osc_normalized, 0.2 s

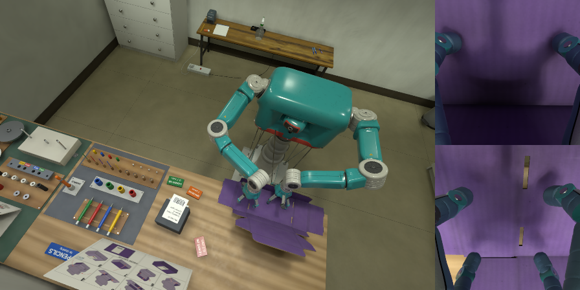R 515 -105 40, 1 0 -100, 64 76 1, 84, tips 0 -48 123, 50 0 123, 0 49 123, -50 0 123. L 448 39 12, 6 1 -100, 76 -64 4, 104, tips 0 59 123, 59 0 123, 0 -59 123, -59 0 123. Base. Camera 920 -202 1077, -51 -12 -85, -36 93 8

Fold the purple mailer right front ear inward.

[-0.041, -0.247, 0.109, 0.063, 0.002, 0.000, -0.04, 0.000, 0.009, 0.000, -0.033, 0.000, 0.000, 0.000, -0.033, 0.000, 0.035, 0.000, 0.000, 0.000, 0.000, 0.000, 0.000, 0.000, 0.000, -0.65, 0.000, 0.000, 0.000, -0.008, 0.000, -0.002, 0.000, 0.000, 0.000, 0.000, 0.000, 0.000, 0.000, 0.000, 0.000]
